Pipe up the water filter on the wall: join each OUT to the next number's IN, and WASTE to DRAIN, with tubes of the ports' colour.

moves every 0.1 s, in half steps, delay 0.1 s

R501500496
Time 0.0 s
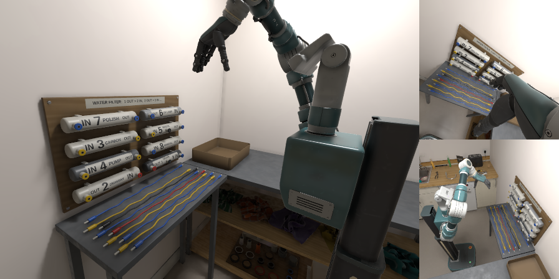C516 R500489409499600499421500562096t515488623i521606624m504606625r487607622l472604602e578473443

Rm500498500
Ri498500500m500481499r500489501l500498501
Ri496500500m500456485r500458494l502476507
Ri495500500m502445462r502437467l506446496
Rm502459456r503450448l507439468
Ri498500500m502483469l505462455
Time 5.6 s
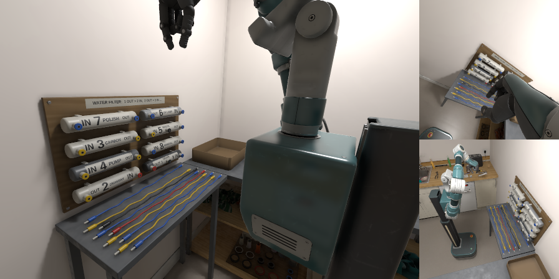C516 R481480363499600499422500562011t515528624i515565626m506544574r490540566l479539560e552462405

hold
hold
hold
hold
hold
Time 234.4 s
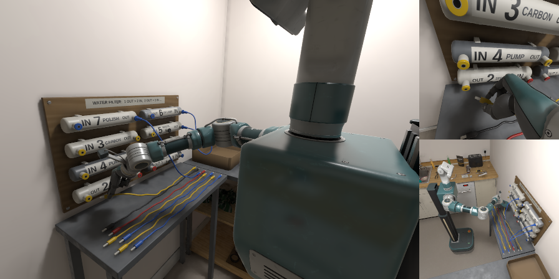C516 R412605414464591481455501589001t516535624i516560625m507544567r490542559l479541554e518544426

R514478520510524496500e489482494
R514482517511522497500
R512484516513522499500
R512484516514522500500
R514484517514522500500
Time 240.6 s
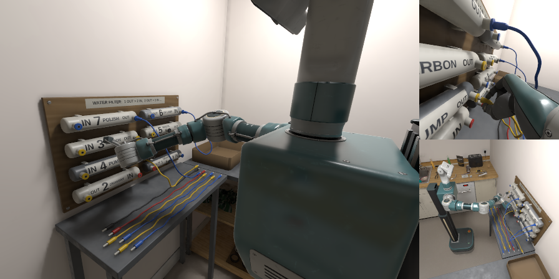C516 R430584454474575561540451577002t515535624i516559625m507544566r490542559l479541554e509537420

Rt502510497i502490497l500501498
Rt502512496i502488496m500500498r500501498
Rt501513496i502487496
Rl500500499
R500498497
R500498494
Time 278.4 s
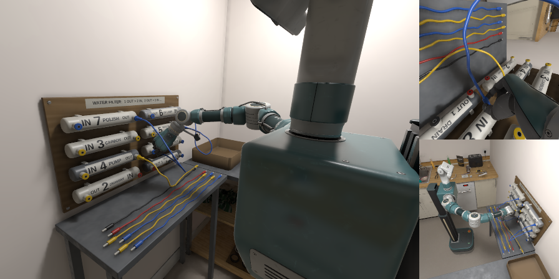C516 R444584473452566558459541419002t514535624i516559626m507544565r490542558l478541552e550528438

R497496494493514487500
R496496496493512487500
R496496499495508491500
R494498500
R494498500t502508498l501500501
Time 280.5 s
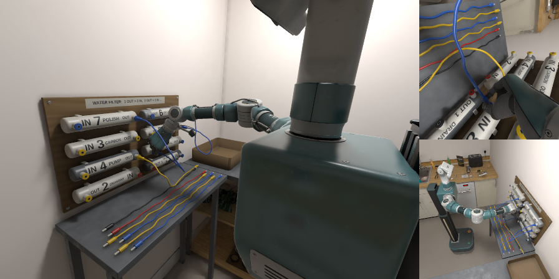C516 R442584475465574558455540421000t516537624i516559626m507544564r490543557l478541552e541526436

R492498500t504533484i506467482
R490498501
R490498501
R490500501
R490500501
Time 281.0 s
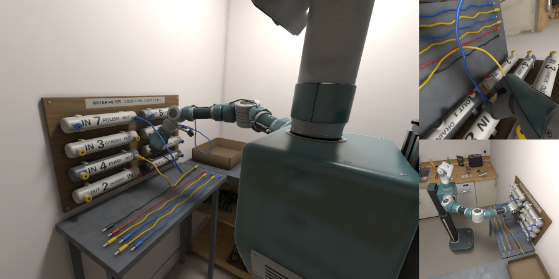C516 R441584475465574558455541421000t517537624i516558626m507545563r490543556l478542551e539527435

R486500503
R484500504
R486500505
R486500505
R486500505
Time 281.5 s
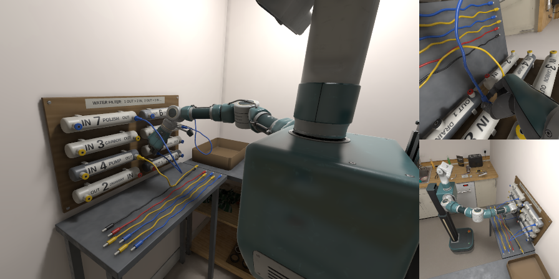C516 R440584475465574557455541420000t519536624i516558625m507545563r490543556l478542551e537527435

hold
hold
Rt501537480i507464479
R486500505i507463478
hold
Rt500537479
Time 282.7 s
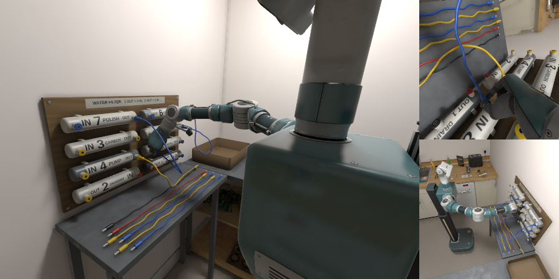C516 R439584475466574557455541420000t522537624i517558625m507545563r490543556l478542551e535528434

hold
R493500504t498520492i503480491
R503498500t499500500i500499500
R503498500t500499500i500501500
R501498499t500499500i500501500
R506500494t500499500i500502500
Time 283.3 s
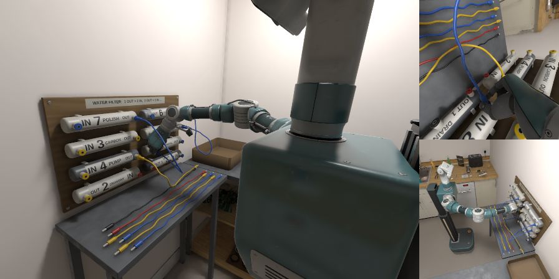C516 R439584476465574558455541420004t523534624i517560626m507545563r490543556l478542551e537527435

R511500492t499499500i499502500e508494503
R516500490t497496500i499505500m500498503r500499502l501498502
R516498490t494496500i499504500m500497505r500498506l500499503
R513500493m499500505l501498506
Rt496499500i499500500m499500504l500500504
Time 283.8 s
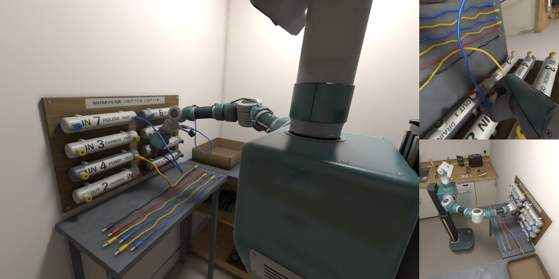C516 R442584474465574558455541421009t518530624i516564626m507543567r490541560l478541553e541526436

Rm500500502r500500502l500500502
Rm500500502r500500502l500500502
Rt499503500i500496500m500500505r500500504l501499503
R500498494t499505500i501494500
Ri501494500
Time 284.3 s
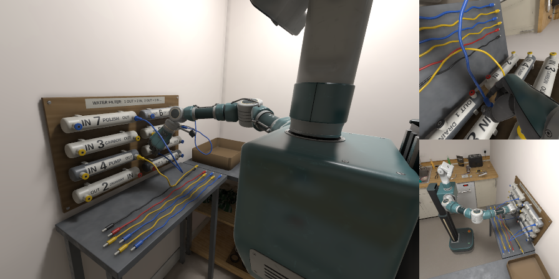C516 R442584474465574558455540421008t515531624i515563626m506543572r490540565l478539559e542526436

R500498494t500504500i500498500
Rt500504500
R500500497t500506498i501491497
Rt502518493i504478491m500500497r500500497l500500498
Rt504529486i507467484
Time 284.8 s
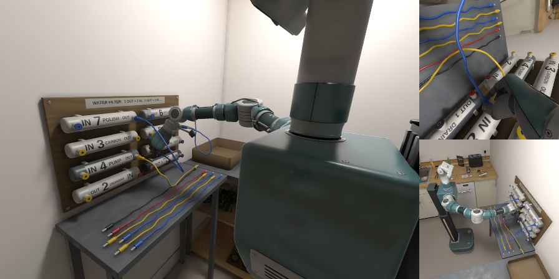C516 R442584474465574558455540421002t515535624i516559626m506543574r490541566l479539559e542526436

R499498496t504533484i507467482m500500497r500500497l501500497
R500498497m500500497r500500497
Rt504529486i506471485m500500497l501501497
Rt502521491i504478490m500500497r500500497
Rt501514495i503485494m500500497l500500498
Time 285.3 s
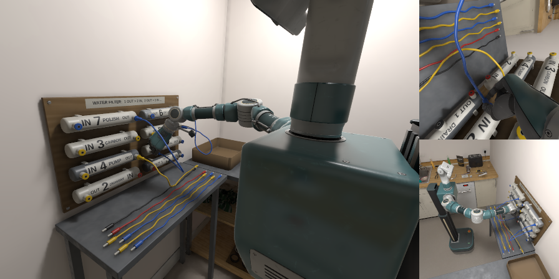C516 R442584474465574558455540421000t515536624i516557625m506544569r490540561l479540555e541526436

Rm500500497r500501497l500500498
R499500496m500500497l500500498
R497500497m500500497r500501497l500501498
R496500499
R494500497t501519493i502481492m500501498r500501498l500501499
R493500498t502522491i503478490l500501499
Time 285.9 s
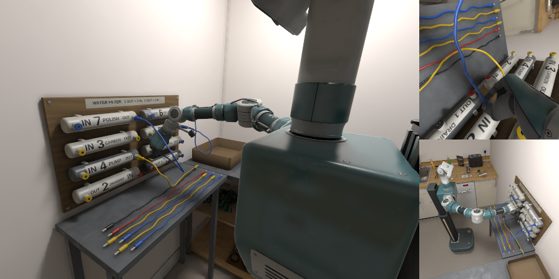C516 R442584474465574558454540421001t516535624i517557625m506544564r490541557l478541552e541526436

R490500501t503526490i505475489m500501499r500502499
R489500503t503529487i506473486
R486500503t502532485i506470484
R483500505t502533484i506469483
R481500507
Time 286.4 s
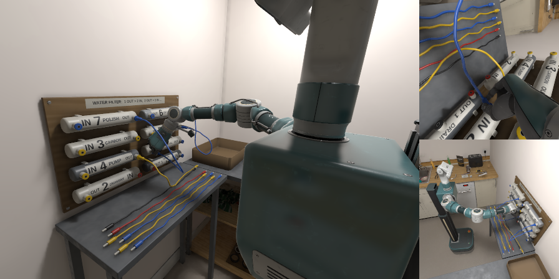C516 R441584474465574558455541421001t517535624i516556625m506545563r490543556l478542551e538527435

Ri506468482
R484502507
hold
hold
Rt502536481i507465479
hold
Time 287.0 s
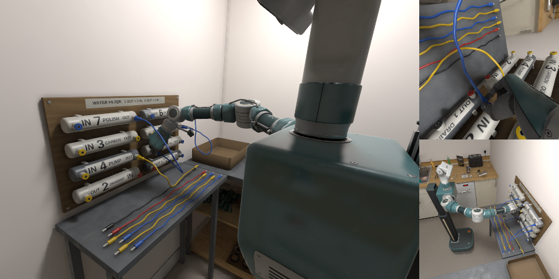C516 R441584474466574558455541421000t519535624i517556625m506545563r490543556l478542551e538527435

Rt502537481
R483500505
R481502507
R480502508
hold
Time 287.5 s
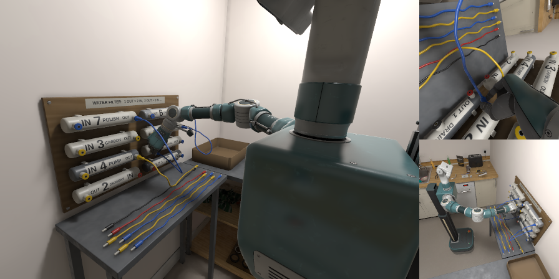C516 R440584474465574558455541421000t521535624i517555625m506545563r490543556l478542551e537527435

R480504508
hold
hold
hold
hold
R496506507t497520493i503482492
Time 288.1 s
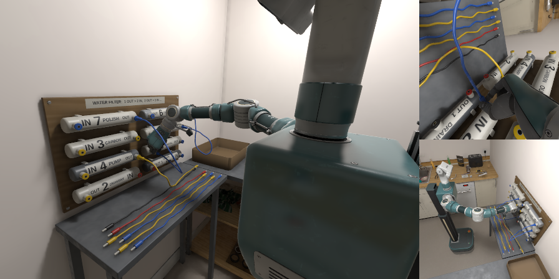C516 R439583474465574558455541421000t525535624i517553624m506545563r490543556l478542551e536527435

R504504504t499500500i500500501
R510506502t500499500i499501500
R518508496t499499499i498501499
R531508489t500499499i499501499
R540506484i500501499e542488509
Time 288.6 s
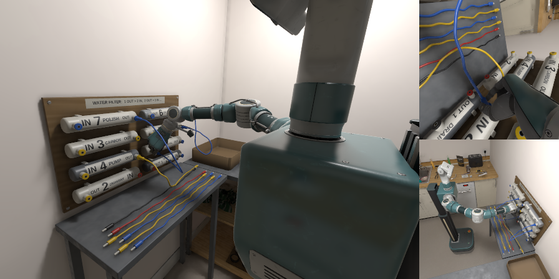C516 R442585474465574558455541421005t524531624i516557625m507545563r490543556l478542551e542526436

R530498485t501499500e528492506
Re507498502
Rt497500500i500501500m500499503r500498502l500499502
Rt494500501i499503501m500500504r500499504l500499503
Rt493500500i499504501m500499508r500498507l501497504
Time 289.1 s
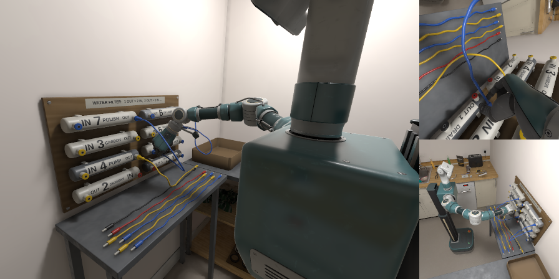C516 R446585472465573558455541421006t523531624i516558624m507544564r490542557l478541552e546525437

Rt494500501l501499505
Rm500501504r500500504
Rm500500502r500500502l500500503
Rt499505500i501497501m500500504r500499503l500500503
Rt499506500
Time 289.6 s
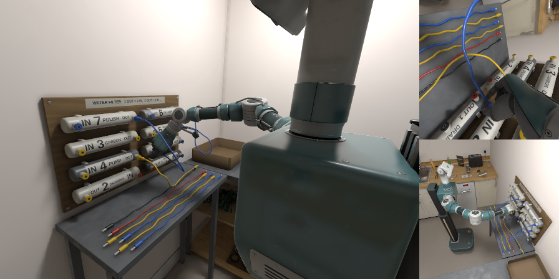C516 R446585472465574558455540421007t516531625i515562625m507544572r490541564l478539558e546525437

Rt499506499i500495500
Rt499506500i500493500
Rt500505500
Rt500504500i501493499
R499498499t500507500i501491498
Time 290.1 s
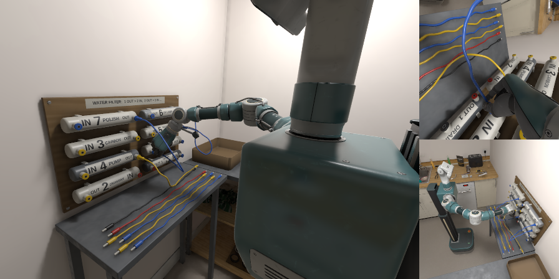C516 R446585472465574558455540421000t515538625i516556627m507544575r490540566l478539560e546525437

R496498499t500508499i501493498
R494496497t501510497i502489497m500500499
R490498498t502521491i504478491m500500497r500500497l501500498
R490498498t503531485i506469485
R492498497t502533485i506468484m500500497r500500497l501500497
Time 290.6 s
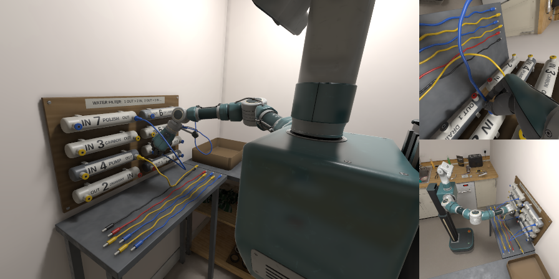C516 R446585472465574558455540421000t517539626i517553626m507544573r490540565l479539559e545525437

Rm500500497r500500497
Rm500500497r500500497l500500498
Rt501529487i505472486m500500497r500500497l500500498
Rt501524490i504478490m500500497r500500497l500500498
Rt500521492i503480492m500500497r500501498l500501498
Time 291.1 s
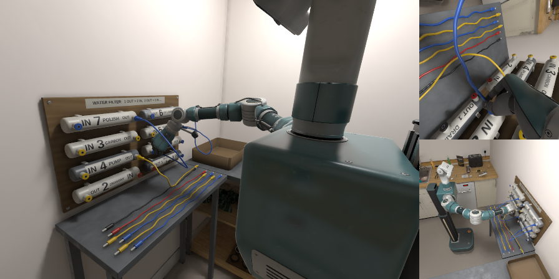C516 R446585472465574558455540421000t517539625i517553626m507544568r490540560l479540555e545525437

R490498498t500522491i503479491
R486496500t500523491i503478491r499502499l500501499
R484496501t500525490i503477490
R483496503t500526489i503476489
R483496503t501527489i504475489l500500499
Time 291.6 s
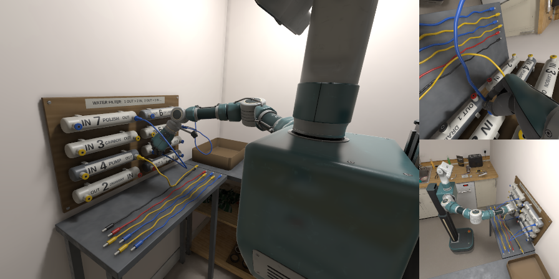C516 R445585472466574557455540421000t517538626i517552626m507544566r490542558l478541553e544525436

Rt501528488i505474488m500501499r500501499
Rt501529487i505473487
Rt501531487
Rt501532486i505472486m500500499r500500499l500501499
Rt501532485i505471485
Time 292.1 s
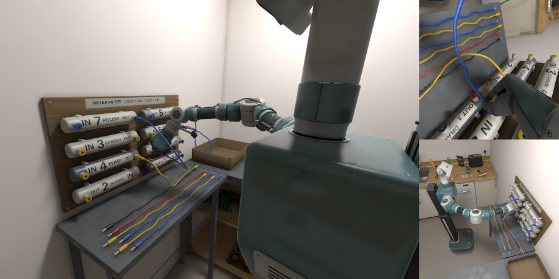C516 R445585472466574557455540421000t517538626i517552626m507545565r490543557l478541552e543525436

R486494503t501533485i505470484m500500498
R483492503r500501499
R482494501
R480498502
R480500505l501500499
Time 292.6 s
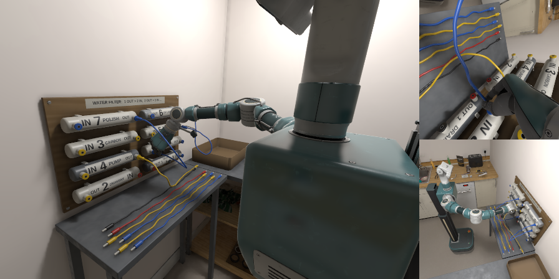C516 R445585472466574557455541421000t518539625i517552626m507545563r490543556l478542551e543525436

Rt501533485
R481498507
R481496507
R480496505
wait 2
R481496507
hold
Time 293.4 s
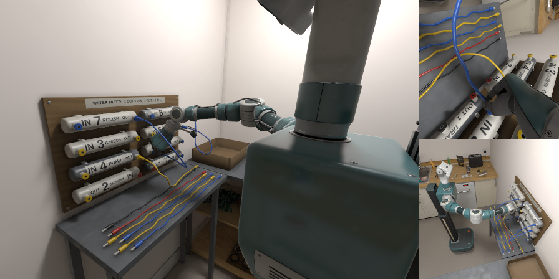C516 R445585472466574557455540421000t518539625i518552626m507545563r490543556l478542551e542525436

R479496507
R477498505
R480500502t500530487i504473486
R480500505t501531486i505472485
Ri505471485
